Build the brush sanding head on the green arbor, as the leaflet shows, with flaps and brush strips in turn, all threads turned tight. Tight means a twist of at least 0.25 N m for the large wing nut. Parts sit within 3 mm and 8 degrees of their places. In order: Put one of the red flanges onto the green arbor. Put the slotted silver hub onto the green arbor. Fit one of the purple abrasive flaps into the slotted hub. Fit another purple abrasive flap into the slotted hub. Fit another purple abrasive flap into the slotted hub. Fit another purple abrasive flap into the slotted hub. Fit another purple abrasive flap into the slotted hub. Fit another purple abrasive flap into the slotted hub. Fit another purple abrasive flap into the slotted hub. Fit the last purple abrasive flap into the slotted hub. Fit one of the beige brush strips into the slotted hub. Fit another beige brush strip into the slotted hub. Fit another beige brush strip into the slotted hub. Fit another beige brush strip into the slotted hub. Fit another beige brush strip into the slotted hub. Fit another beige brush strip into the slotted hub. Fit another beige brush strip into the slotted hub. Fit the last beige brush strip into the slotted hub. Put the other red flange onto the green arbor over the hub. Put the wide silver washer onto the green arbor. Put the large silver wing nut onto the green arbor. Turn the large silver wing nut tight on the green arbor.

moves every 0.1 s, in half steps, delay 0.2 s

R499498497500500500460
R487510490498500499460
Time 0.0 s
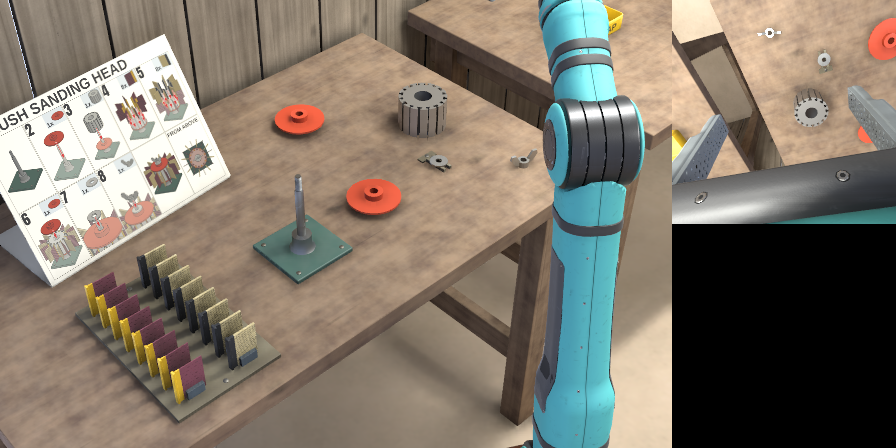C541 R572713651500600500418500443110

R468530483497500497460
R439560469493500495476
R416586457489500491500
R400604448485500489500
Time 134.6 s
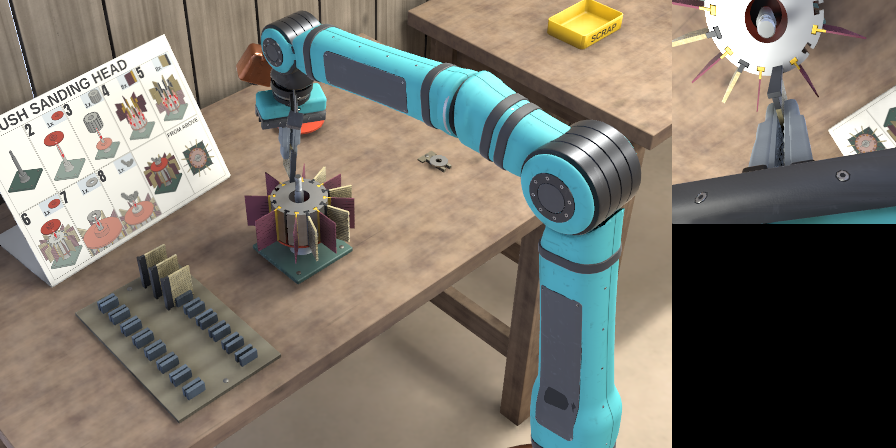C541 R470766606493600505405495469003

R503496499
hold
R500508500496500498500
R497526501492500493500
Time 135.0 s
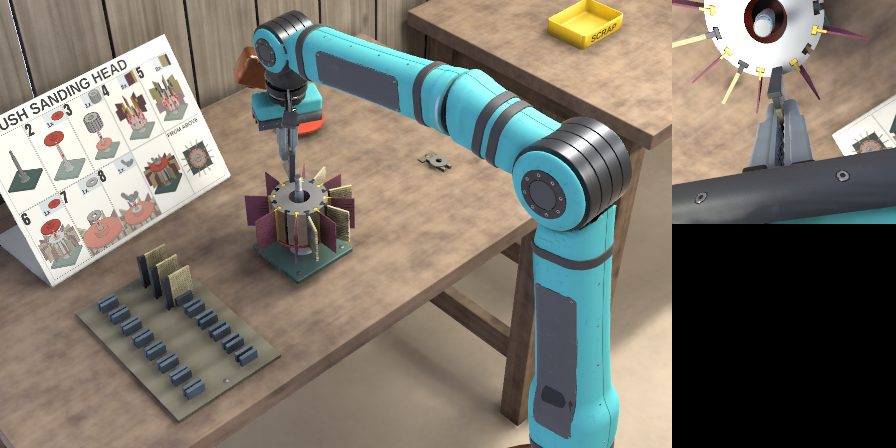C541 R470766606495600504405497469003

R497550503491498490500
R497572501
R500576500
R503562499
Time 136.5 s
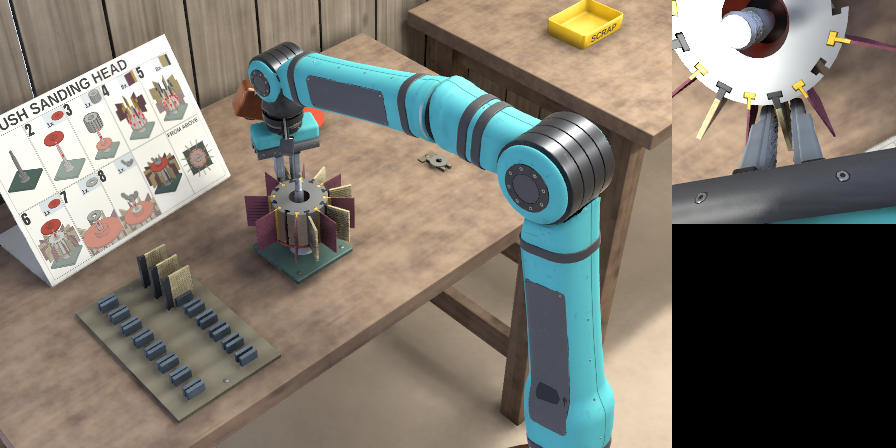C541 R469783606500600500405500469013

R490436487500506500500
R476444473500512500500
R449464445500532500500
R424476417500556500500
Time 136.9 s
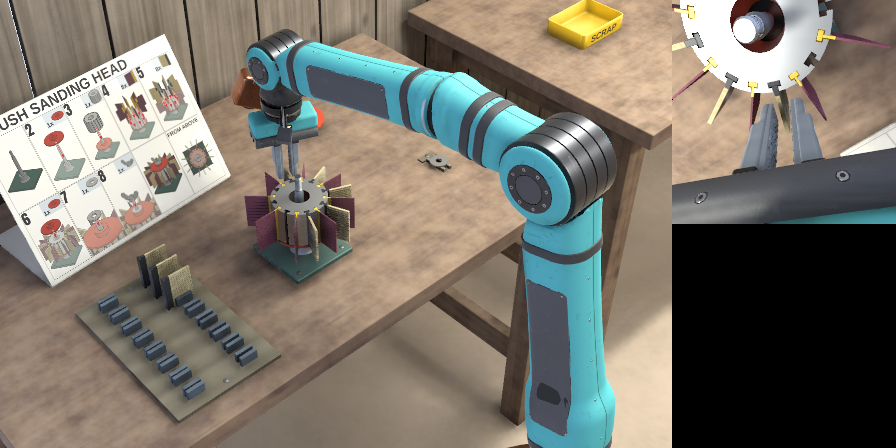C541 R469775605500600500404500470013

R403490393500574500500
R393500381500584500505
R390508379499586502500
R390514379499586502500
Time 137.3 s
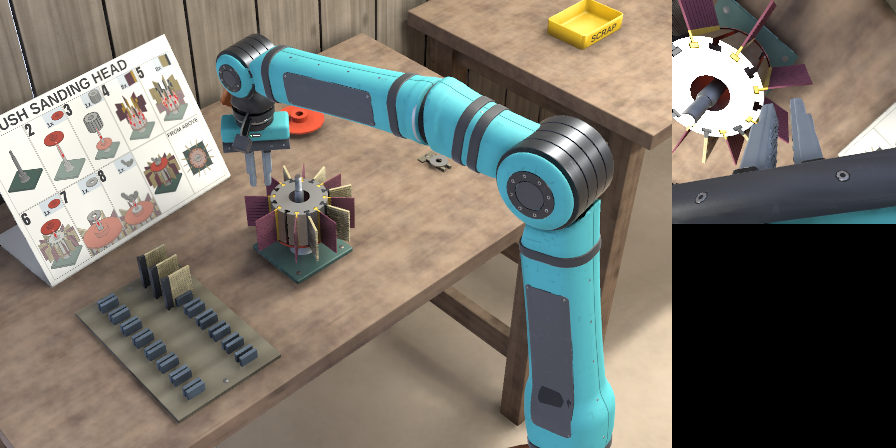C541 R456772592500600500400500501013

R391522380499586502500
R394530383499584502500
R404540392499576502500
R419548408497562501500
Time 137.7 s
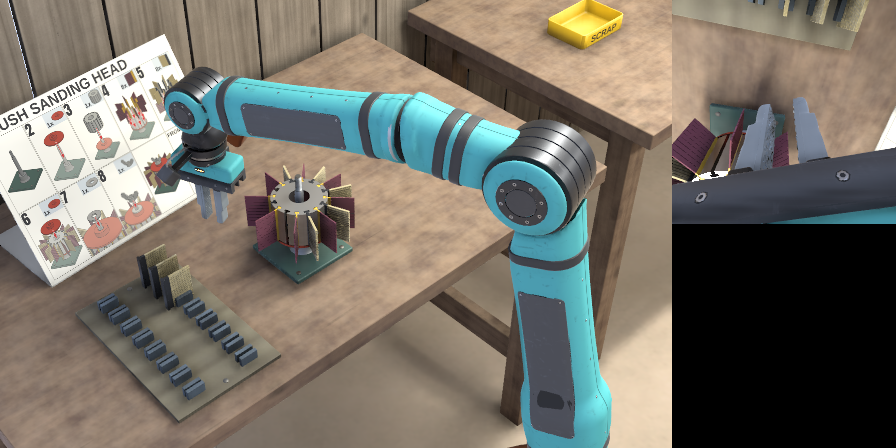C541 R437775572500600501413500549018

R445548439497540501500
R472542467
R492528488
hold
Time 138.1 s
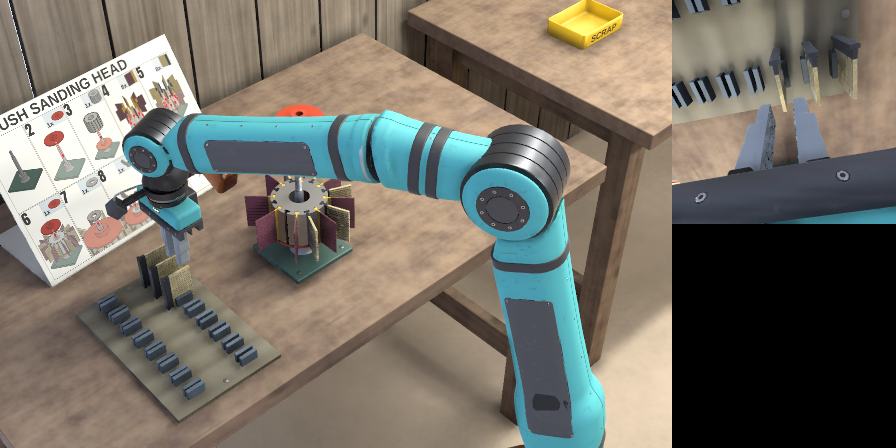C541 R424783558500600500434500575018

R503502499500500500500
hold
hold
hold
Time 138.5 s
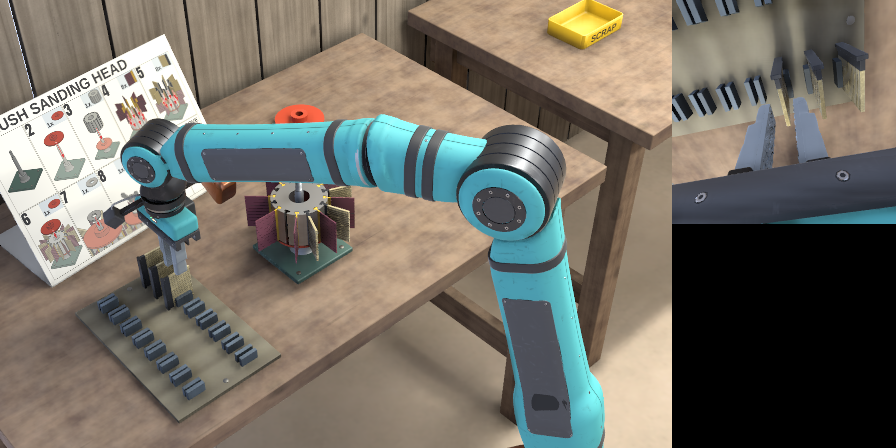C541 R423786557500600500435500576018

hold
hold
R504496502
hold
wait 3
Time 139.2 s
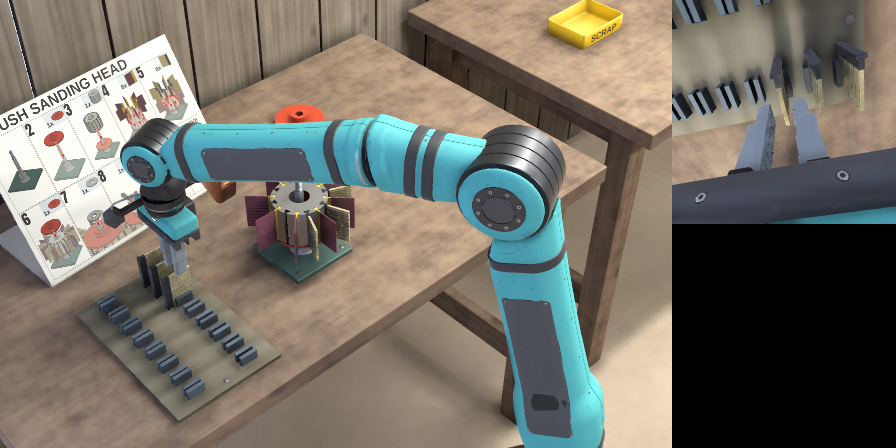C541 R424785557500600500435500576018

R503524499
R503548497500502500500
R503556497
R503542499
R503520499
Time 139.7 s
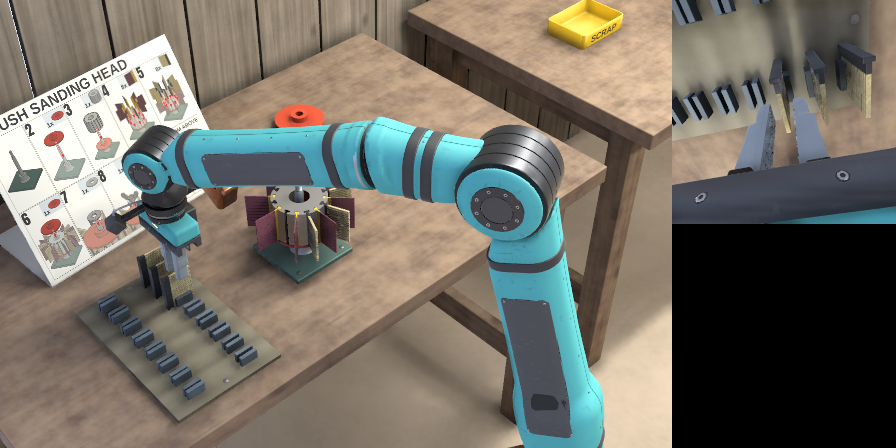C541 R424789557500600500435500576018

R502506501499500502482
R503500499
hold
hold
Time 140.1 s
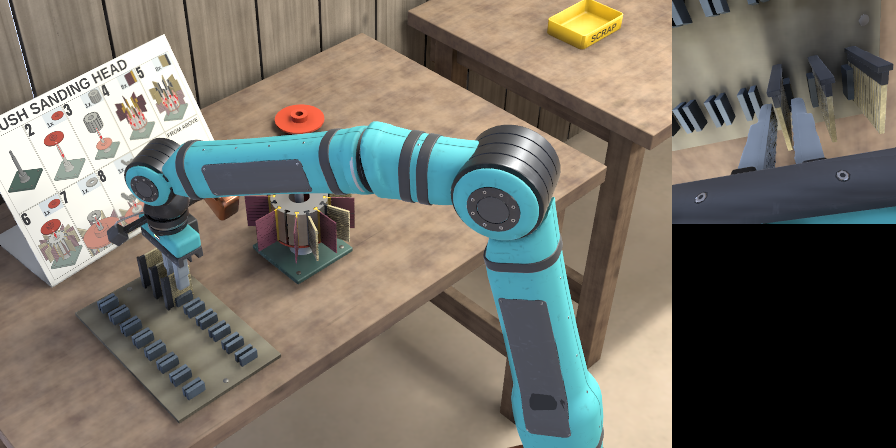C541 R424795557500600500436500577005

R503492499
R502466501500498500500
R504432502501490498500
R514390512502456494500
R527364524504418491500
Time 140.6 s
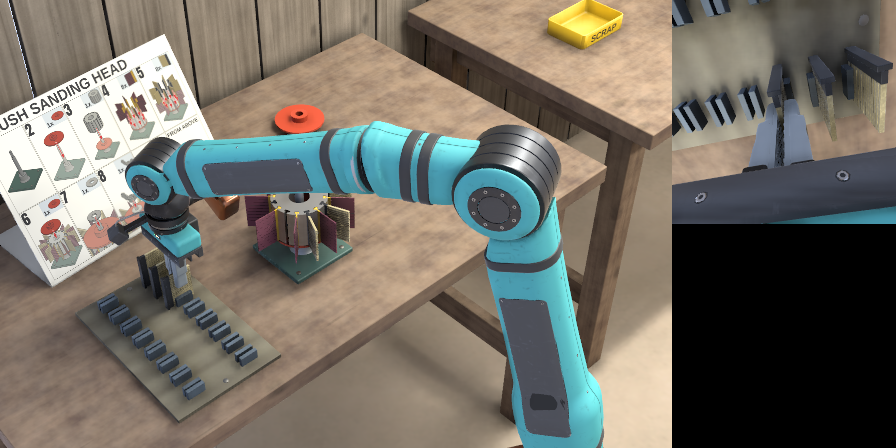C541 R424794557500600500436500577003

R546364545505386489500
R563378563507372488500
R576404579509370489500
R585422589511372489500
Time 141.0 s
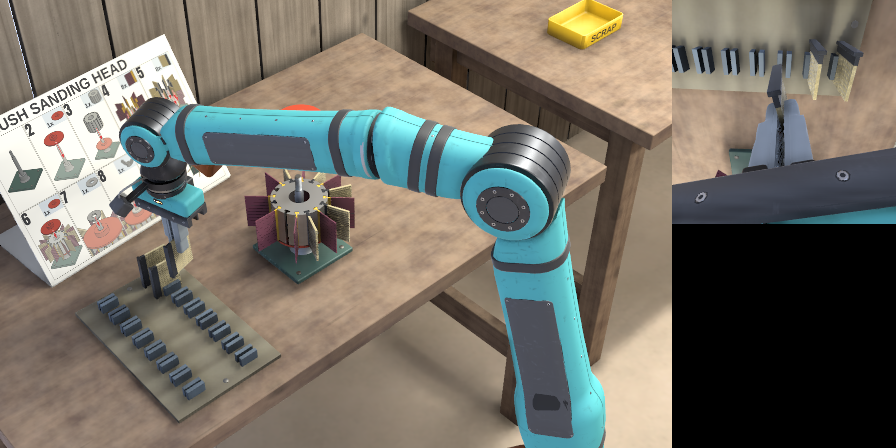C541 R427774560503600502412502548003

R589442593514374493500
R591460595515378495500
R591472595516382498500
R588488597515388500500
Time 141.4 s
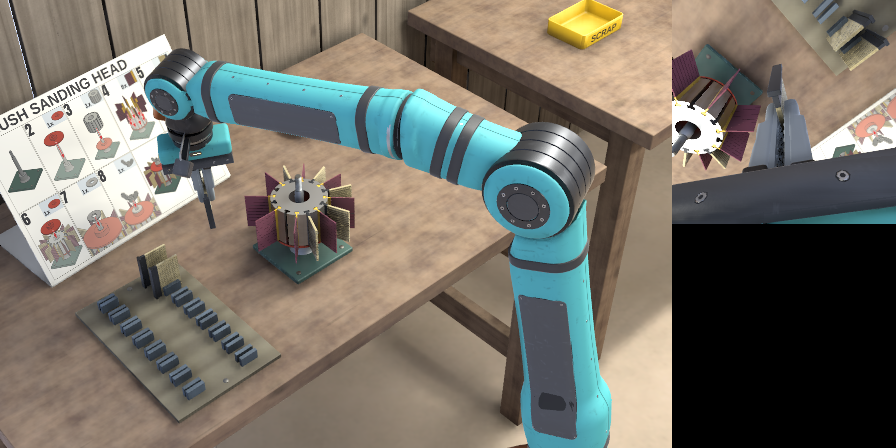C541 R440760574505599511403507476003

R583500592513396501500
R566516570508426501500
R543524543506458502500
R520520519
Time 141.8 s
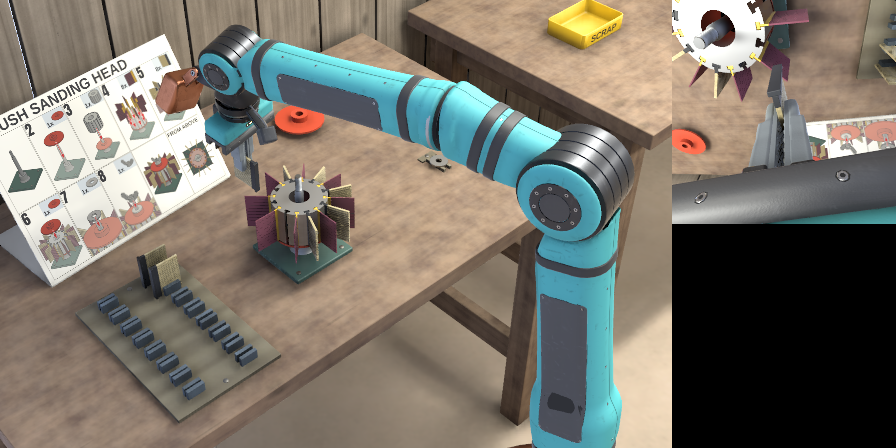C541 R454757590495598519438512422003

hold
hold
hold
R503510497
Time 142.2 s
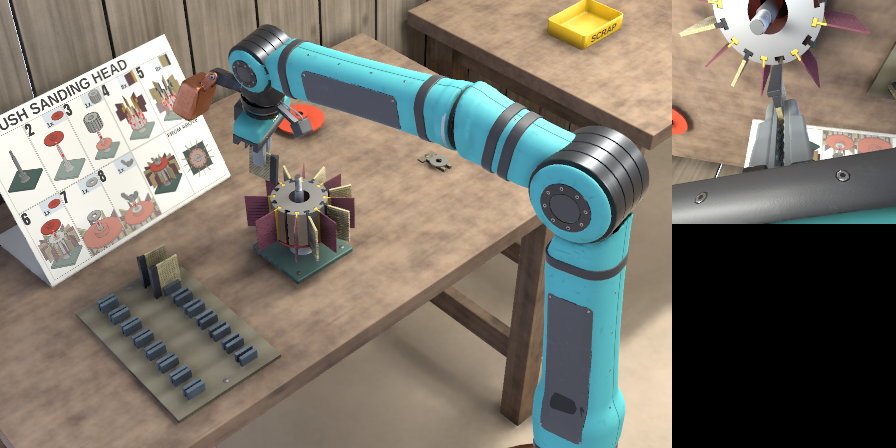C541 R459761596491598520454514412003

R503522497
R504522495496500498500
R504514495493500497500
R502508501481500492500
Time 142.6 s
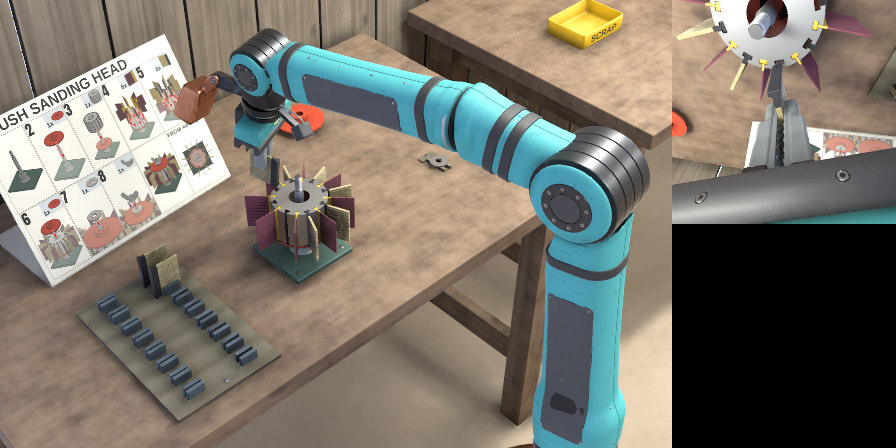C541 R460763596491598520454514412003

R500512506472500489500
R499512508474500489500
hold
hold
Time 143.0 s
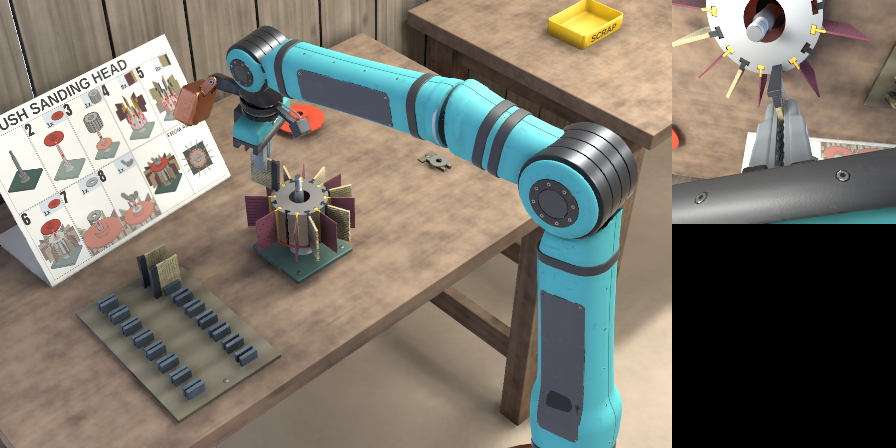C541 R459765596495599510454506411003

hold
hold
hold
R501518503492500494500
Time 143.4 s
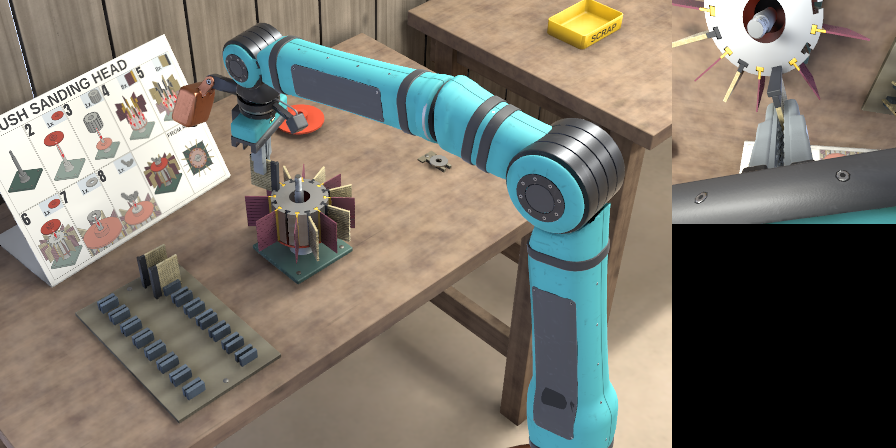C541 R459766596496600506454504411003

R500538506488500493500
R500564506488500493500
R500580504493500495500
R502572501
R503552499
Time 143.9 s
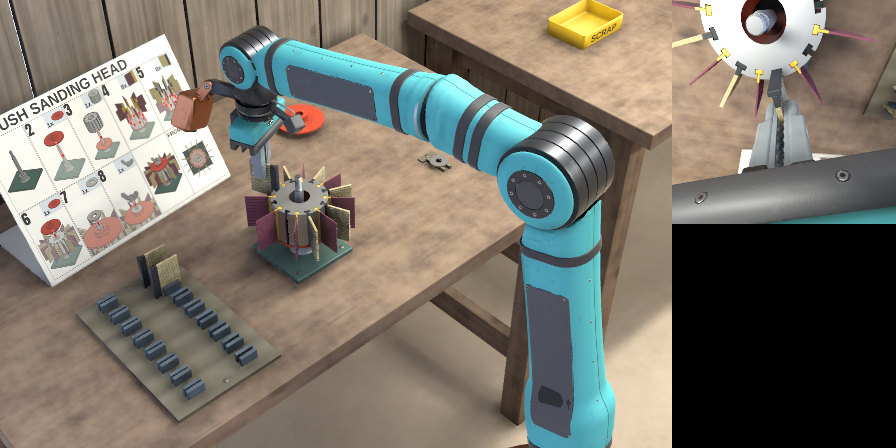C541 R459771597500600501454500411003

R503530499
R503516499500500500510
hold
hold
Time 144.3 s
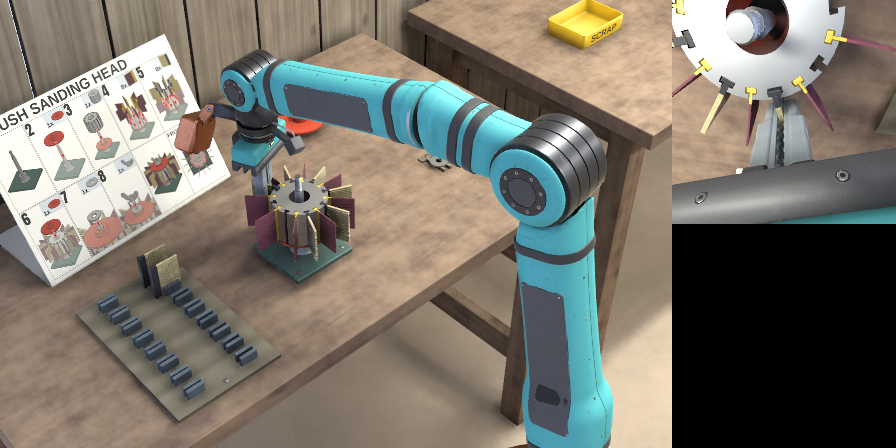C541 R459781597500600500454500411003

hold
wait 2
R501464498
R497430497500506500500
R483396484500536500500
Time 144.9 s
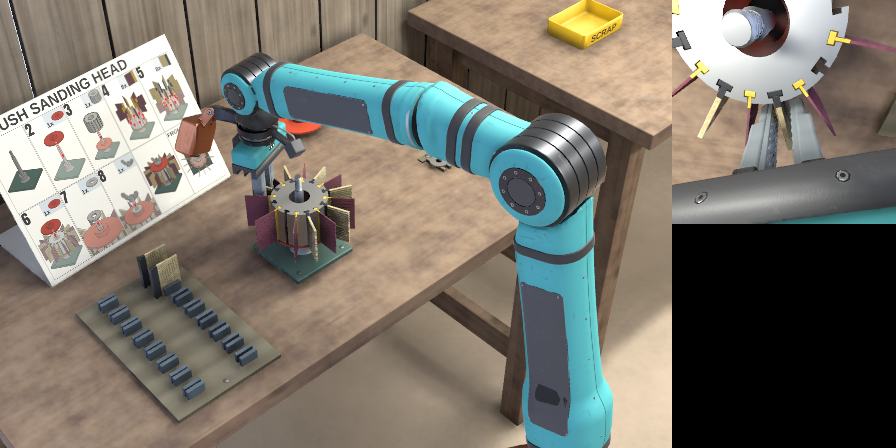C541 R459782597500600500454500411013

R463390468500570500500
R438412446500600500500
R418444430500612500500
R407478421500618500505
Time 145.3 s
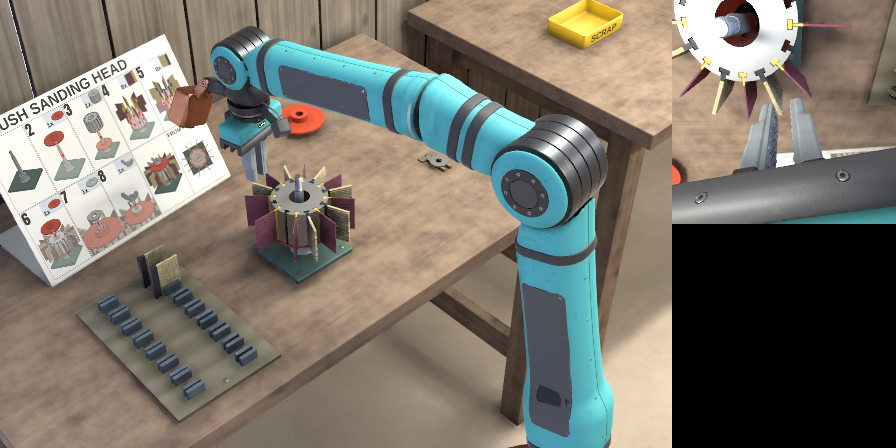C541 R455767595500600500435500424013

R402504417500620500500
R402522417500620500500
R405538420499620502500
R409548422499620502500
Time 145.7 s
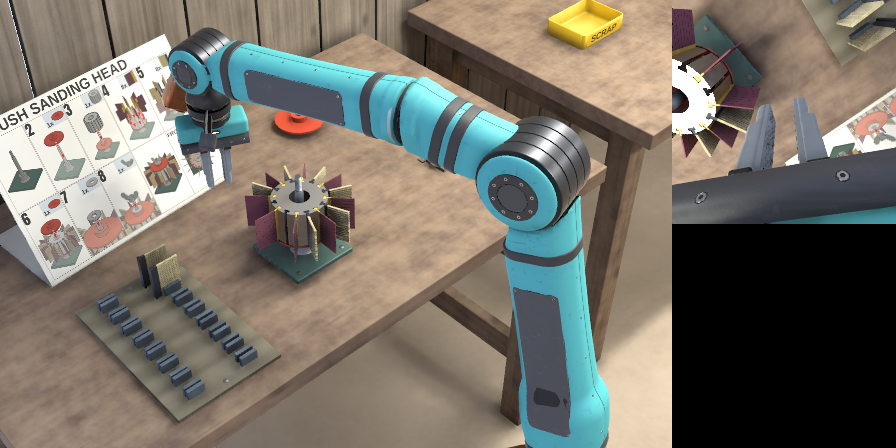C541 R440763582500600500402500482018

R416564427499618502500
R421584433500616500500
R441588448500596500500
R463578468500562500500
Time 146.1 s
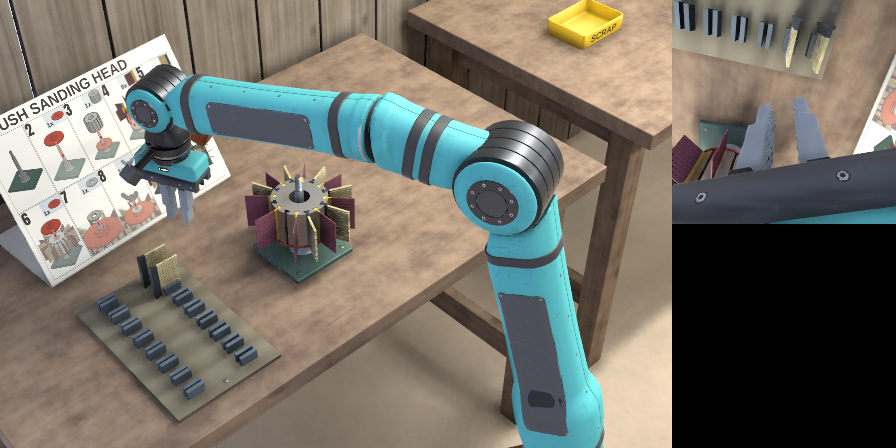C541 R424772569500600500413500548018

R486552486499528502500
R498524495499508502500
R503508499
hold
